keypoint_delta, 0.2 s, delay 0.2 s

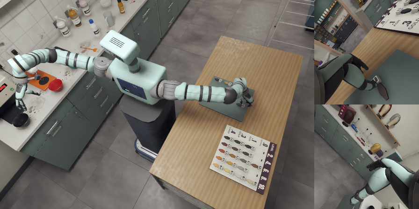R -745 783 515, 0 100 0, -48 0 -88, 81, tips 13 -10 103, 18 89 104, 3 90 105. L 483 1273 696, -5 100 3, -86 -5 51, 25, tips 13 -14 105, 13 -64 105, 5 -37 62. Base. Camera 2213, -10 86 50, 99 12 0

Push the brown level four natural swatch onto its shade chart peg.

R500500500 L499511512t500500500i500500500m500500500 B500500500
